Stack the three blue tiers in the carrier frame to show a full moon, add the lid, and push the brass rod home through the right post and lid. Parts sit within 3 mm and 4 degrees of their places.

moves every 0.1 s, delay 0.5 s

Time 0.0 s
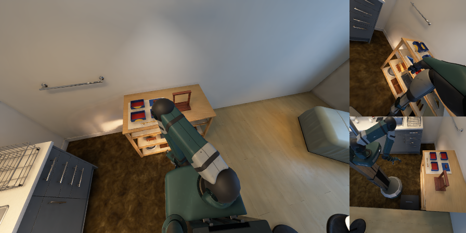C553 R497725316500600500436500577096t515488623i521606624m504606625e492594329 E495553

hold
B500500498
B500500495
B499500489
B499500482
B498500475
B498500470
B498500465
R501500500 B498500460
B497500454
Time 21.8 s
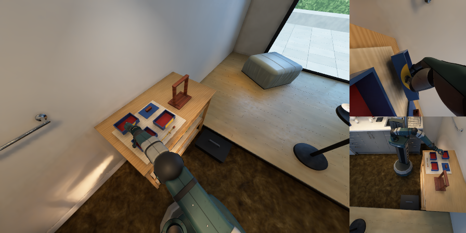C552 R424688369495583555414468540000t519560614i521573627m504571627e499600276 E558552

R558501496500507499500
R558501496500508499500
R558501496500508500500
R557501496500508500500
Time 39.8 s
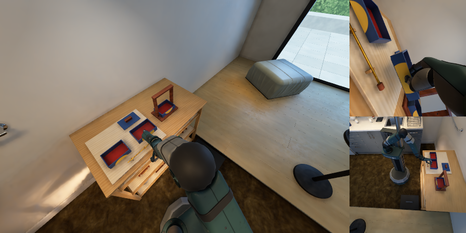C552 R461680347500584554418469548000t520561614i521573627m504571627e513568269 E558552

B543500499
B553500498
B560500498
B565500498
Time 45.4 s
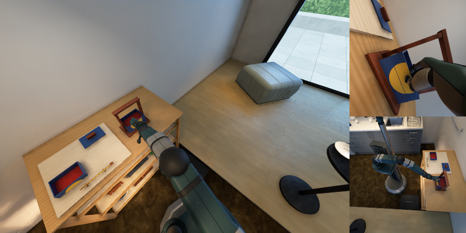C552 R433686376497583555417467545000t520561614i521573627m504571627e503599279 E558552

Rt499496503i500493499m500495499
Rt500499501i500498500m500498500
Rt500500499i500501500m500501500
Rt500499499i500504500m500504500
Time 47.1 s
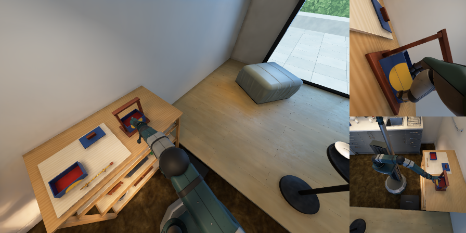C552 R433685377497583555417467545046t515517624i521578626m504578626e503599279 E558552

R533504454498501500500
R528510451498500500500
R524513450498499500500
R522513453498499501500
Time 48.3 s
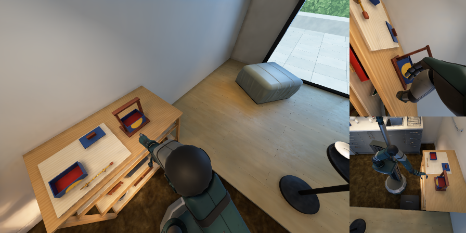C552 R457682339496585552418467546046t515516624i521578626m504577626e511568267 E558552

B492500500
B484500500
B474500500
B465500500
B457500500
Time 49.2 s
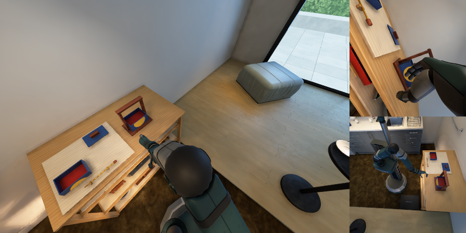C552 R457682338496585552418467547046t515516624i521578626m504577626e512567267 E558552

B430500500
B428500500
B426500501
B426500501
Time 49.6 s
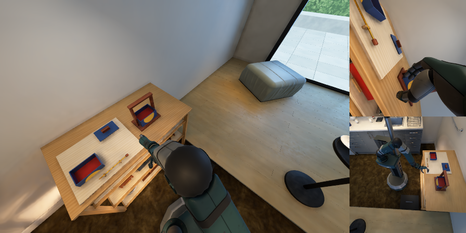C552 R457682338496585552418467547046t515516624i521578626m504577626e513567268 E558552

B427500501
B429500500
B433500500
B437500500
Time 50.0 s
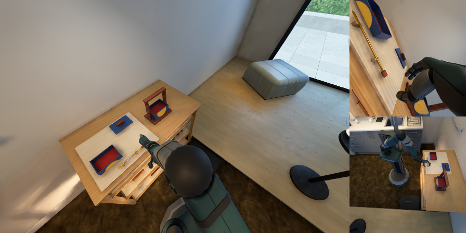C552 R457682338496585552418467547046t515516624i521578626m504577626e514567269 E558552

B442500501
B448500501
B455500501
B463500500
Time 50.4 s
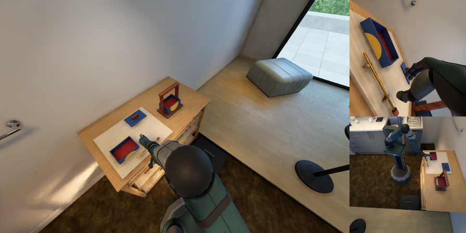C552 R457682338496585552418467547046t515516624i521578626m504577626e514567269 E558552

B471500500
B480500500
B490500500
hold
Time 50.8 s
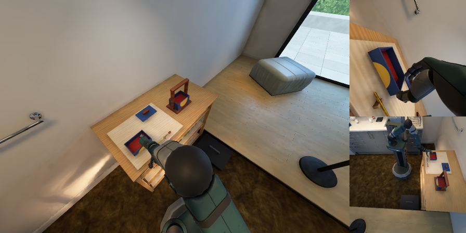C552 R458682338496585552418468547046t515516624i521578626m504577626e513567268 E558552

hold
hold
hold
R503510503501500499500t500506500i500493500m500494500
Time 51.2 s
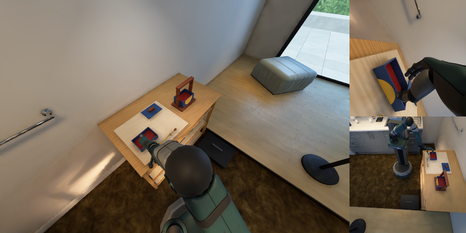C552 R458682338496585552418468547046t515516624i521578626m504577626e512567267 E558552

R506520506t500512500i500487500m500488500
R505525506501500499500t500512500m500488500
R502523504501500499500t500509499i500494499m500497499
R502521501t500502500i500498500m500497500
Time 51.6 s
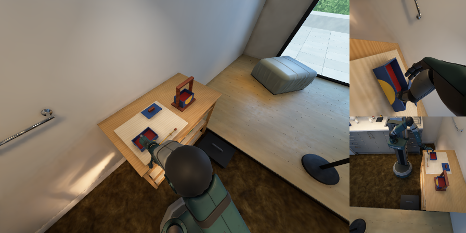C552 R457682338496585552418467547046t515516624i521578626m504577626e511567267 E558552

R501518500t501508498i500492498m500495499
R500511499t502519493i499484495m500491497
Rt500504499i500497499m500499499
Rt499492502i500507502m500503501
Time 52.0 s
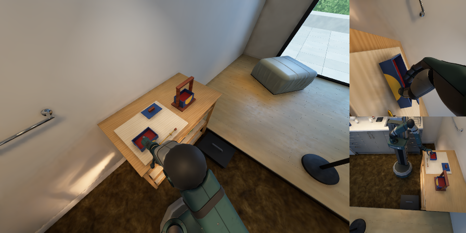C552 R459690340497585553417468546024t515528624i521566626m504566626e509572270 E558552

Rt498488504i501510503
Rt499493502i500505501m500502501
Rt500498501i500501500
hold
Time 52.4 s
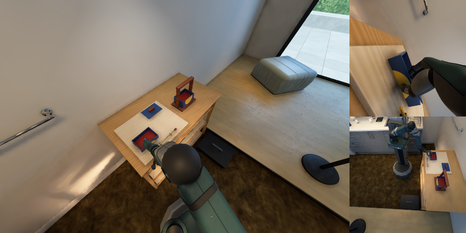C552 R459696340498584554417468546004t516539621i521556623m504560623e508578273 E558552

hold
Rt502520496
Rt504527492
Rt503523493
Rt503518492
Rt503519490
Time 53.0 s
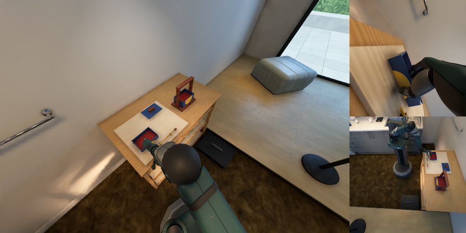C552 R459696340497584554417468546021t515529625i521565625m504564625e507578273 E558552

Rt503521488
Rt503521486
Rt502519487i500494499
Rt501516488m500495499
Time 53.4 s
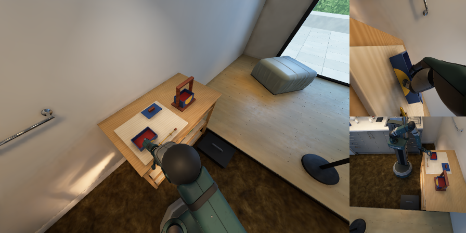C552 R459696340498584554417468546000t518551620i521566626m504565626e507578273 E558552

Rt500511491
hold
hold
hold
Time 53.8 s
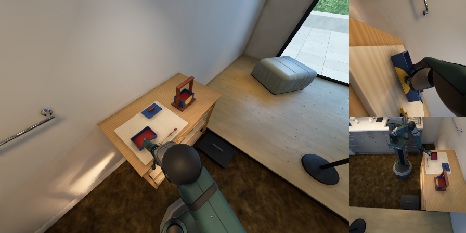C552 R459696340498584553417468546000t520559616i521572627m504570627e508578273 E558552

hold
hold
hold
hold
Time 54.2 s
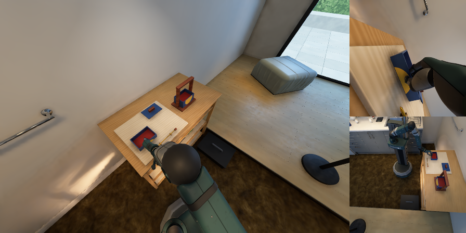C552 R459696340498584553417468546000t519560615i522572627m504571627e508578273 E558552

R499490500
R499479500
R498469501
R498465501
R495462503
R494462503500499500500
R493468504
R494476504
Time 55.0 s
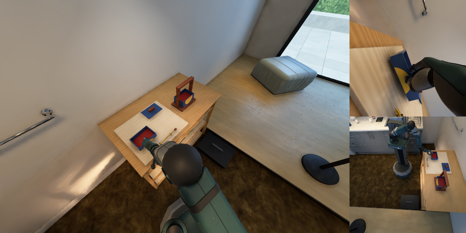C552 R459692340498584554417468546000t519560615i522572626m504571627e509575271 E558552

R496487503
hold
hold
hold
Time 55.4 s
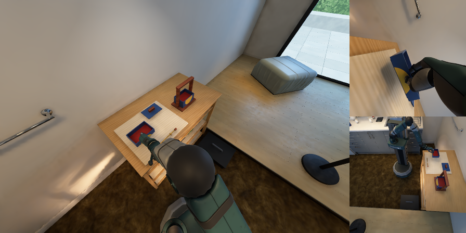C552 R457677341497584553417468546000t519560615i522572626m504571627e512565266 E558552

hold
B502500500
B508500499
B517500499
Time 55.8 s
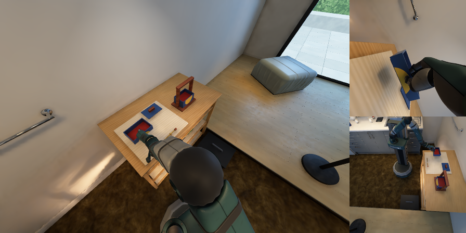C552 R455671342497585553417469546000t519560615i522572626m504571627e513562263 E558552

B527500498
B535500497
R501499500 B543500495
B551500495
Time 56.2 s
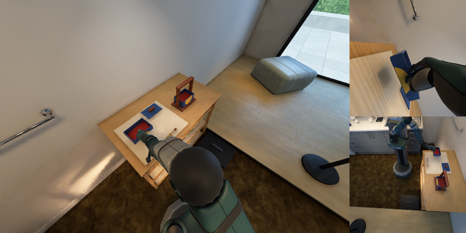C552 R455671343497585553417469545000t519560615i522572626m504571627e514562264 E558552

B558500494
B563500494
B567499493
B570499494
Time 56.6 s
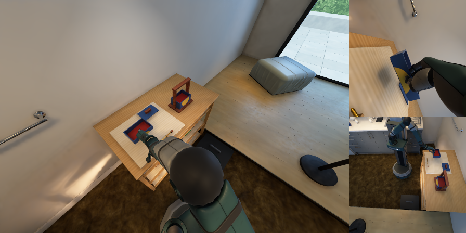C552 R455671343497584553417469545000t519560615i522572626m504571627e514562264 E558552

B572500494
B574500495
B574499493
B572499493
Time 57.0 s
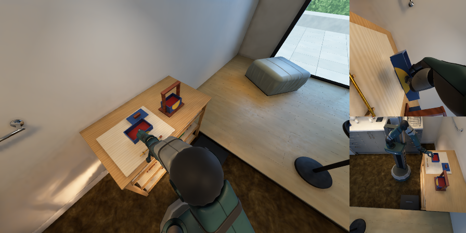C552 R455671343497585553417469546000t519560615i522572626m504571627e514562263 E558552

B569500495
B565500496
B561500495
B555500494
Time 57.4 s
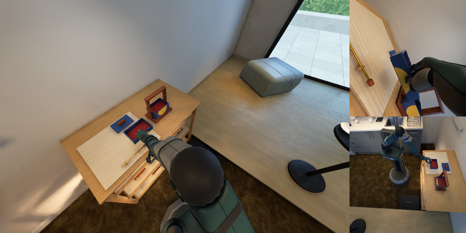C552 R455671343497585553417469545000t519560615i522572626m504571627e514562264 E558552

B548500495
B540500496
B532500497
B523500498
